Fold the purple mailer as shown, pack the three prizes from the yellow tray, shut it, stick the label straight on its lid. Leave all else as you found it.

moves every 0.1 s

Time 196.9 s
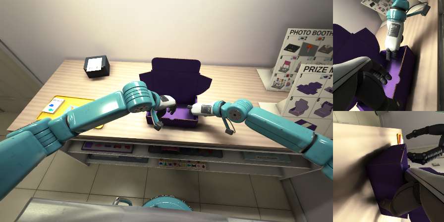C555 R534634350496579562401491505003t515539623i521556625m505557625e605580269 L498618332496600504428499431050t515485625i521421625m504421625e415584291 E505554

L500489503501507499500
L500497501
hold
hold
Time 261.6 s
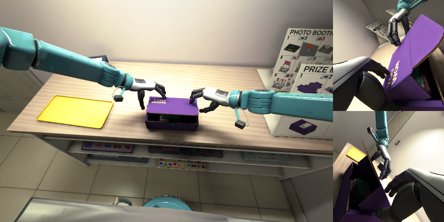C555 R531613340458589520427454551040t515519624i521574625m504574625e615547278 L484619350525596492413519456092t515507624i521400626m504400625e413530308 E505554

hold
R500497500499499500500
R500489500498496500500i500496499 L501501499
R499479501496493500500 L501501498
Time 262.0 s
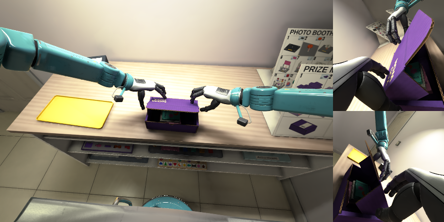C555 R531610340457589516426455550037t515519624i522569624m504574625e614544279 L485619350525596492413519455093t515507624i521399625m504400625e413530308 E505554

R498470500493490501500i500501500
R494466497490488503500i500504501
R486467489489487505500i500505501 L500502499
R478471481489488507500
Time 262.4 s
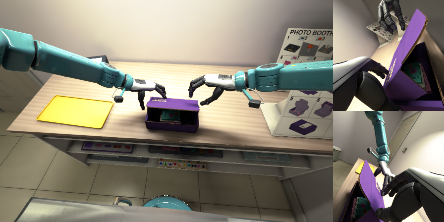C555 R527596336452587496420458542039t515519624i522573625m504574625e609529284 L485619350526596492413520455093t515507624i520398625m504400625e413530308 E505554

R472475475489488509500 L500501499i501502500
R469480473490490509500
R470487473491494507500
R473495474493497504500 Li501503501
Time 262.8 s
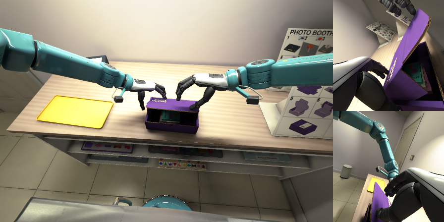C555 R514589324444580478420455539040t515520624i522574625m504574625e605526286 L485619350526596492413520455093t515507624i521399625m504400625e413530308 E505554

R475501475494498502500
R476506476494499501500 Li500501500
R477509477495500501500 Li500499500
R478514477496500501500
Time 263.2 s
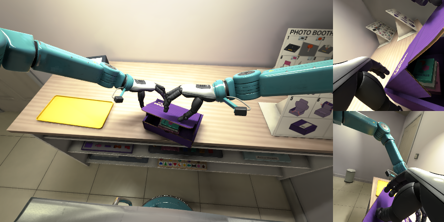C555 R504591314443577471420457542039t516520624i522574625m504574625e603529288 L485619350525596492413519456092t515507624i522400625m504400625e413530308 E505554

R479520477497500501500t499499500
R483518481498501500500t499499500
R491510490
R498503498500500500500
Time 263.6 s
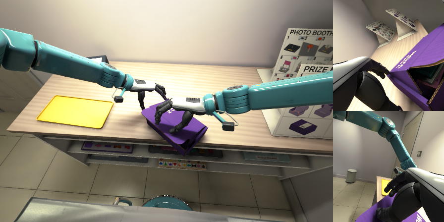C555 R498597307443576469420458543039t515520624i522574625m504574625e602536290 L485619350525596492413519456092t515507624i522400626m504400625e413530308 E505554

R500501500
hold
Rt499498500 L498494500500502501500
L495482500500504503500e501481498
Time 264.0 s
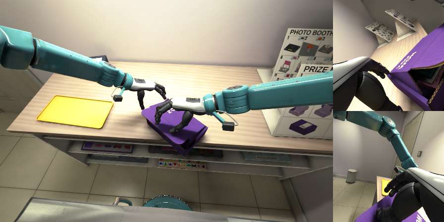C555 R498597307443576469420458543039t515520624i522574625m504574625e602536290 L484618350525596491412519456092t515507624i522400626m504400625e413529308 E505554

L493475496500505502500e493478494
L491478486500504499500e480488490
R500500500 L490483476501502495500e465500484
Rt500498500 L489487465502501490500e454509477
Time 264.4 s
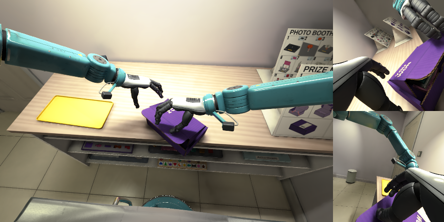C555 R498597308443576469420458543040t514519624i522574625m504574625e602536290 L480608342527596492410522462092t515507624i522400626m504400625e405524303 E505554

L490491462502500489500
L492496469502500492500
L494502478501501496500
L495510487
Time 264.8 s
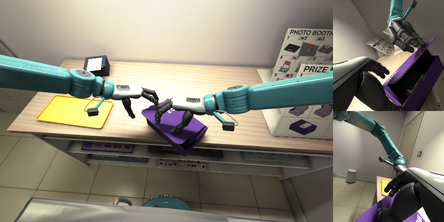C555 R498597308443576469420458543040t515519624i522574625m504574625e602536290 L477607330537593494413532463092t515507624i522400626m504400625e391529295 E505554

L497515493
Rt501498501 L499515498
L501514501
Rt501500500 L502515502i499500500
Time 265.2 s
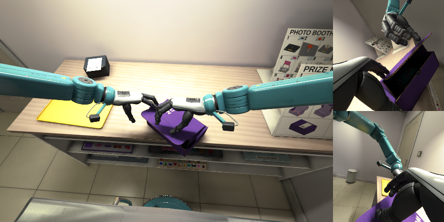C555 R498597308443576469420458543042t515517625i522574625m504574625e602536290 L477613330537593494413532463093t515507624i522399625m504399625e390534294 E505554

Rt500502500 L502513502i499501500
L502508502
L501503501
hold
hold
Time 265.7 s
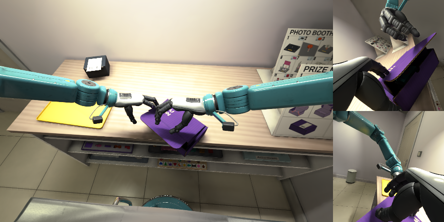C555 R498597308443576469420458543040t515519625i522574625m504574625e602536290 L478616330537593494413532463093t515507624i521400625m504399625e391537295 E505554

R498505481502499502500 L500503500500499500500
R496510463504498504500 L501506499
R496514458505498505500 L501507499m499501500
R497515463506499504500 L501507500499499501500
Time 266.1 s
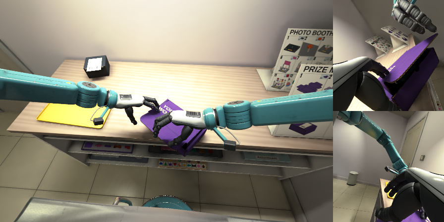C555 R497601296440575472421452539040t515519625i522574625m504574625e607546286 L478617330538593494413533462093t515507624i521400625m504399625e390539295 E505554

R498517470506499503500 L501507500
R500519477506499503500 L501506500500499500500
R501522484506499503500 L500506500
R502523490505499502500 L500507500
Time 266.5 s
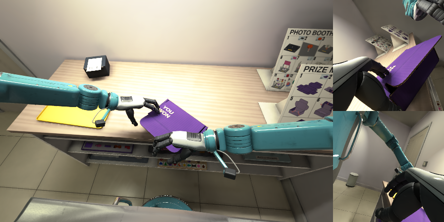C555 R497609285437575478423445533040t515519625i522574625m504574625e610560278 L478619330538592495414533461093t515507624i521400625m504399625e390541295 E505554

R503525496506500501500 L501506501
R504528499507500500500 L501506501
R504531500508500499500 L501505501
R503531500507500499500 L502505501m500502501
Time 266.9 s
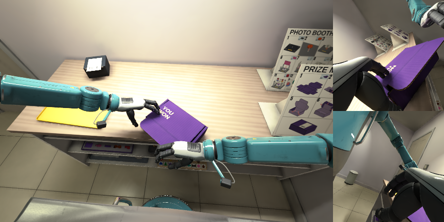C555 R498621284437576485423442527040t515519625i522574625m504574625e610569273 L478621330538592495414533461093t515507624i521400625m504399625e391543295 E505554

R502520501504500499500
hold
hold
hold
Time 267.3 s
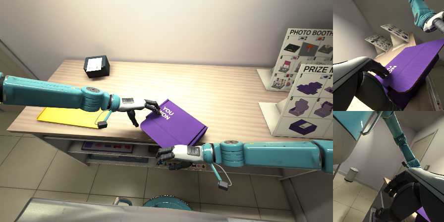C555 R499626285438577488423441525040t515519625i522574625m504574625e609572271 L479622330538592495414533461092t515507624i521400625m504400625e391543295 E505554

R504502504
R509504508501501499500
R512503509
R514501506
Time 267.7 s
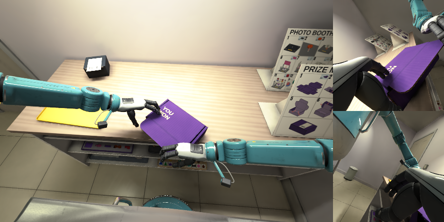C555 R502627288438578489423442525040t515519625i522574625m504574625e610571271 L479622330538592495414533461092t515507624i521400625m504400626e391543295 E505554

R516500504 Lm500500501
R516500503 Lm500500501
R516500504 Lm500501500
R515500505
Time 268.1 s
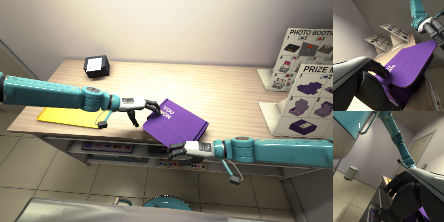C555 R509627289438578489423442525040t515519625i522574625m504574625e614567269 L479622330538592495414533461093t515507624i521400625m504398626e391543295 E505554

R515501506
R514500507
R514500508 Lm500503499
R514500508
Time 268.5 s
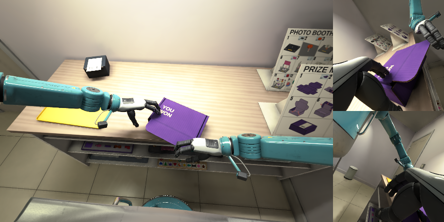C555 R515627292438578489423442525040t515519625i522574625m504574625e616564268 L479622330538592495414533461093t515507624i521400625m504399625e391543295 E505554

R513500509 Lm500503500
R512500508m499500500
R508501505 Lm500503501
L500501500
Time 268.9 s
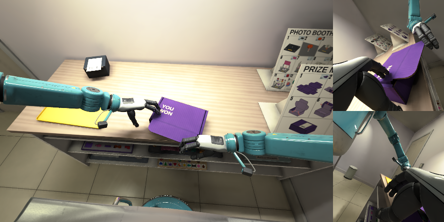C555 R519627294438578489423442525040t515519625i522574625m504574625e617562268 L479622330538592495414533461093t515507624i521400625m504399625e391543295 E505554

hold
Rm500500499
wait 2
R504499504 Lm500504500
R509499509 Lm500504501
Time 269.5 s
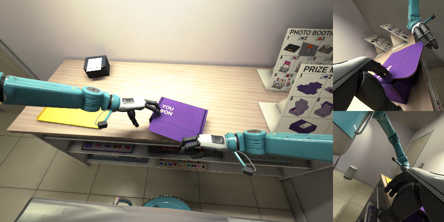C555 R520627296438578489423442525040t515519625i522574625m504574624e617562268 L479622330538592495414533461092t515507624i521400625m504400625e391543295 E505554

R512500511m500501501
R511501511
R511500511
R510500512 L500501500
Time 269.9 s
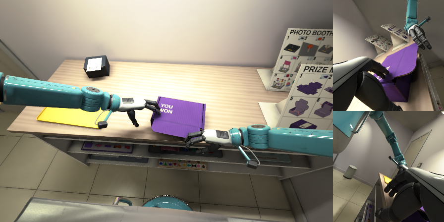C555 R525627300438578489423442525040t515519625i522574625m504574625e618560269 L479622330538592495414533461092t515507624i521400625m504400626e391543295 E505554

R510500512
R509500512
R509500512
R508500512 Lm501502500
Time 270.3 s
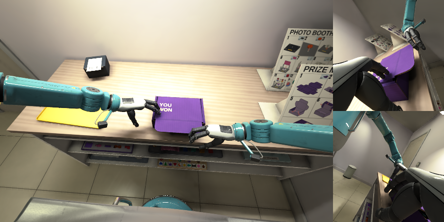C555 R529627305438578489423442525040t515519625i522574625m504574625e617559270 L479622331538592495414533461092t515507624i521400625m504400626e391543295 E505554

R505500508
hold
hold
R497499491 L500500500
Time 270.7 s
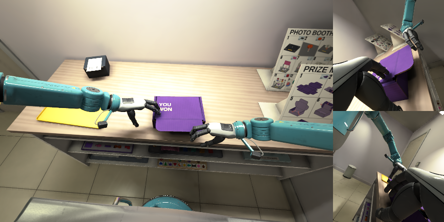C555 R530627307438578489423442525040t515519625i522574625m504574625e617559270 L479622330538592495414533461092t515507624i521400625m504400625e391543295 E505554

R494497483 L500498500
R493495485 L500496500
R493493493499500500500 L500493501m500501500
R493490499498500499500 L500491503
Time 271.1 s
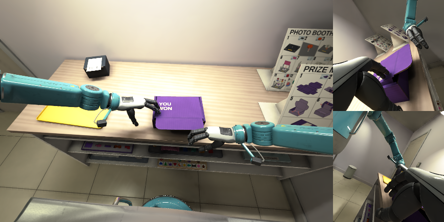C555 R527624301438578489422442526040t515519625i522574625m504575625e619558268 L479620331538593495414533461092t515507624i521400625m505401625e391542295 E505554

R492488499497500499500 L500489504m499500500
R492485500496500499500 L500488505
R491483500495499498500 L501487506m500499500
R491481501494500497500 L501487507
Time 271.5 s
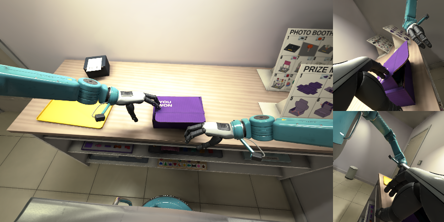C555 R523617301441579484421446529040t515519625i522574625m504575625e619554271 L479615333538593494414533461092t515507624i521400625m504401625e392537296 E505554

R491479500493500497500 L500487508m500499500
R490476501492500497500 L500488508m500499500
R490476501492500497500 L500489508500500501500
R493484501495500498500 L501491510501500502500
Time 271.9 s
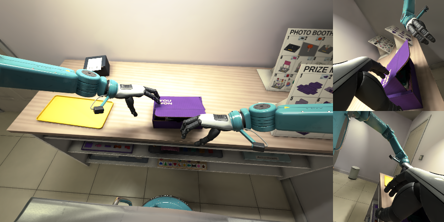C555 R520609301444579476419453534040t515519625i522574625m504575625e617545275 L479610336537593494414532461092t515507624i521400625m504400625e393532297 E505554

L502492511502500503500
R500499500 L503494513504501506500
L504493515506501510500
L505494517507501513500
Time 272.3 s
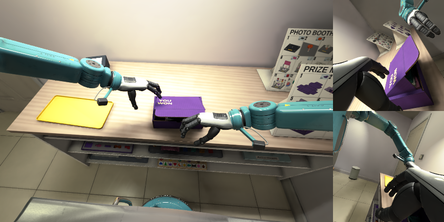C555 R519607301444579475419454535040t515519625i522574625m504575625e617543276 L480607342526596500410525464092t515507624i521400625m504400625e399525300 E505554

L506494518508501514500
L506495519509502515500
L506496519510502515500e533475507
L504497513507501510500
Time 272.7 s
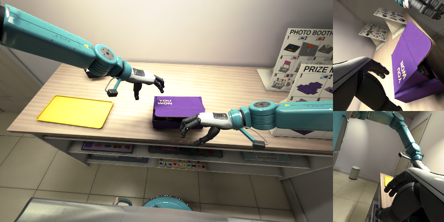C555 R519607301444579475419454535040t515519625i522574625m504575625e617543276 L481605351506599513406510469092t515507624i521400625m504400625e413514304 E505554

hold
hold
hold
hold
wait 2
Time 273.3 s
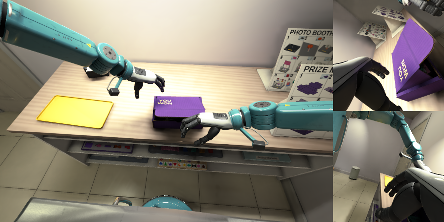C555 R519607301444579475419454535040t515519625i522574625m504575625e617543276 L481605351505599514405509469092t515507624i521400625m504400625e415512304 E505554

L500500499
hold
hold
hold
L503500502506500500500
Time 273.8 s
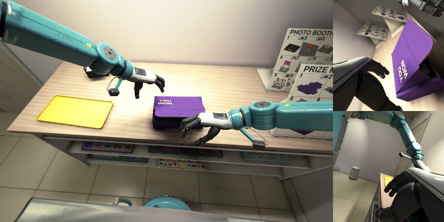C555 R519607301444579475419454535040t515519625i522574625m504575625e617543276 L481605351505599514405509469092t515507624i521400625m504400625e415512304 E505554

L505501505512500500500
L506503506514500500500
L506503505514499500500
L506503505514499500500
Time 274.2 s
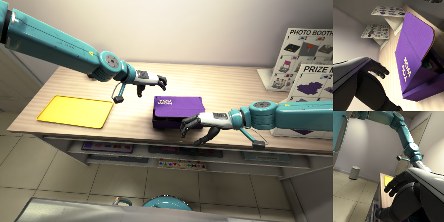C555 R519607301444579475419454535040t515519625i522574625m504575625e617543276 L483606354504595529405514470092t515507624i521400625m504400625e414514305 E505554

L506502505514500500500
L504502503
L502501501503500500500
hold
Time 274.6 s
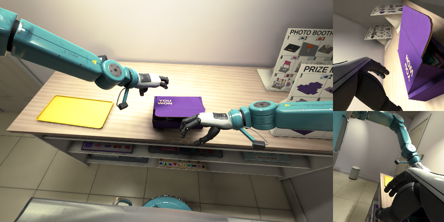C555 R519607301444579475419454535040t515519625i522574625m504575625e617543276 L486606356504590544406518472092t515507624i521400625m504400625e414517306 E505554

L500500500
hold
Le493506499
L500501500e489513499
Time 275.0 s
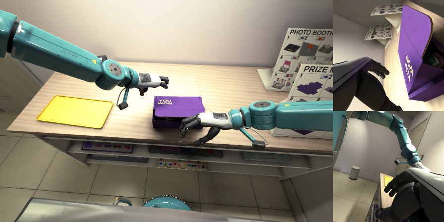C555 R519607301444579475419454535040t515519625i522574625m504575625e617543276 L486606356504590544406518472092t515507624i521400625m504400625e413518306 E505554

Le487513498
L500500500e488514498
Le486516497
Le487517497
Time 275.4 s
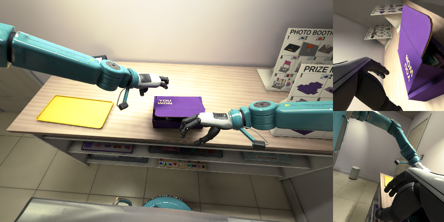C555 R519607301444579475419454535040t515519625i522574625m504575625e617543276 L486606356504590544406518472092t515507624i521400625m504400625e408524305 E505554

Le489516497
Le488518496
Le487521495
Le488523495
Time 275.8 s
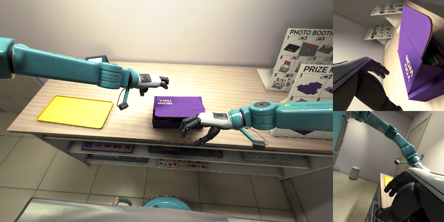C555 R519607301444579475419454535040t515519625i522574625m504575625e617543276 L486606356504590543406518472092t515507624i521400625m504400625e403532303 E505554

Le489525494
Le489528493
Le491530492
Le492532491
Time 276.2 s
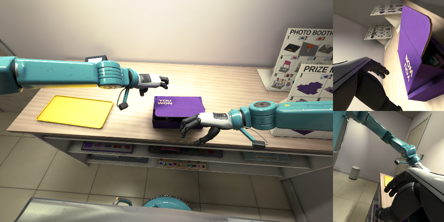C555 R519607301444579475419454535040t515519625i522574625m504575625e617543276 L486606356504590543406518472092t515507624i521400625m504400625e399543300 E505554

Le494533490
Le496529491
hold
hold
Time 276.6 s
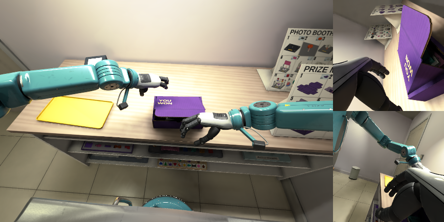C555 R519607301444579475419454535040t515519625i522574625m504575625e617543276 L485606356504590544406518472092t515507624i521400625m504400625e397554297 E505554

hold
R500499501 L508500505498500507500
R499499502499500500500 L516500510496499514500
R500499503 L520500512495499517500
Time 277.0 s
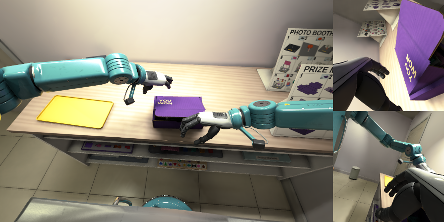C555 R519607302444579474419454535040t515519625i522574625m504575625e616543276 L489606358492591540404505471092t515507624i521400625m504400625e403552302 E505554

R500498503499500500500 L518500510495499516500
R500497503499500500500 L516500509496499514500
R500498503 L515500508496499513500
R500498503499499500500 L514501507496499511500
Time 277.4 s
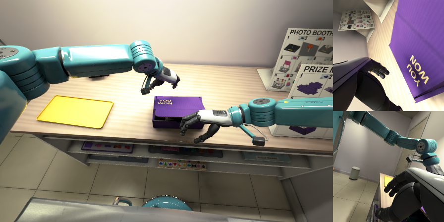C555 R519606303444579473419454536040t515519625i522574625m504575625e616542277 L495607362475590534406485470092t515507624i521400625m504400625e420547309 E505554

R499498503 L514501506496499510500
R499498502499500500500 L512501506496499508500
R499498502 L511501505497499507500
R500498502499500500500 L510502504497499506500
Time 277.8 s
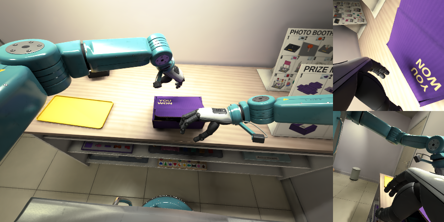C555 R519605304444578472418455536040t515519625i522574625m504575625e615541278 L500607364462588528409470470092t515507624i521400625m504400625e433545312 E505554

R500498503499500500500 L510503504497499506500
R500498503499500500500 L508503504497499505500
R499498503499500500500 L507502503497499503500
R499498503499500500500 L506503502498499502500
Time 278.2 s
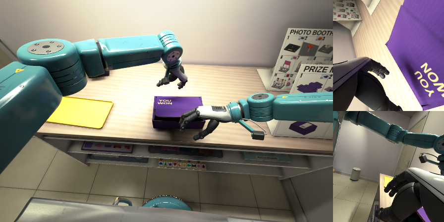C555 R519604305444578470418456537040t515519625i522574625m504575625e614540279 L503608365456587523412463471092t515507624i521400625m504400625e442545312 E505554

R500498503499500500500 L505503501498499502500
R500498503 L504504501498499502500
R499498502499500500500 L504504501498499501500
R499498502 L503504501498499501500
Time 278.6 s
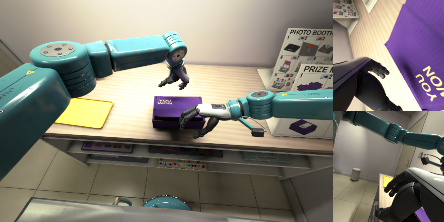C555 R518603306444577469418456537040t515519625i522574625m504575625e614540279 L505610365454586520413460470092t515507624i521400625m504400625e447546311 E505554

R500499502499499500500 L502504500499498500500
R500499502 L500509499499497498500
L499514498499497496500
L497520497499496493500
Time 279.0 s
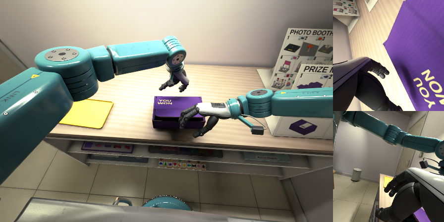C555 R518603307445577468418456537040t515519625i522574625m504575625e613539280 L505614365455588517413462468092t515507624i521400625m504400625e448548311 E505554

L497522495499495492500
L498515496499496494500
hold
hold
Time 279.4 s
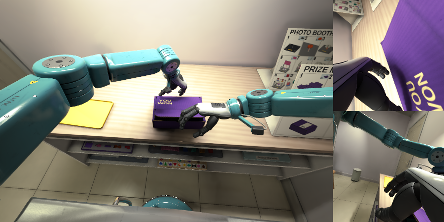C555 R518603307445577468418456537040t515519625i522574625m504575625e613539280 L505620363462591514412469464092t515507624i521400625m504400625e443553311 E505554

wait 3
L500500501
L499501501
hold
hold
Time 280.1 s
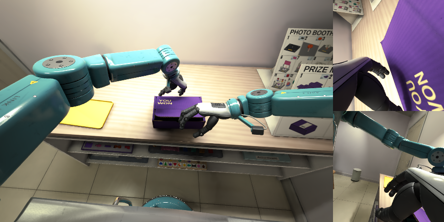C555 R518603307445577468418456537040t515519625i522574625m504575625e613539280 L504620364462591514412468464092t515507624i521400625m504400625e443553311 E505554

hold
R500504506498501500500 L501500496501500501500
R500508512496501501500 L501501493
R500511508 L500501494500501501500
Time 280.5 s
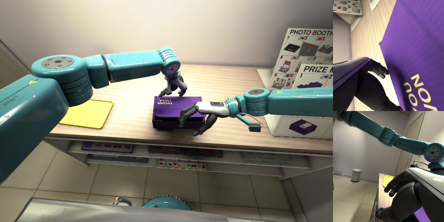C555 R518605310444575466419457539040t515519625i522574625m504575625e612541282 L504620362461591515412468464092t515507624i521400625m504400625e443553311 E505554

R500512501500500500500
R500514497502500499500
R500514497504501500500
R500514498505501500500m500499500
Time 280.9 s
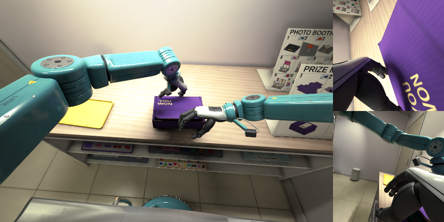C555 R518611309444577469419455538040t515519625i522574625m504575625e611545282 L504620362460591514412467464092t515507624i521400625m504400625e443553311 E505554

R500514499506500499500
R501514500507500499500
R501513502507500498500 Li501500500
R501512505507499497500
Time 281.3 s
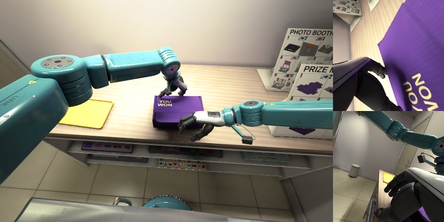C555 R519616309446581477418453532040t515519625i522574625m505574625e612549280 L504620362460591514412468464093t515507624i520399625m504400625e443553311 E505554

R501511506507499496500m499500500
R501508506505500497500m498500500
Li502502501
Li503502501
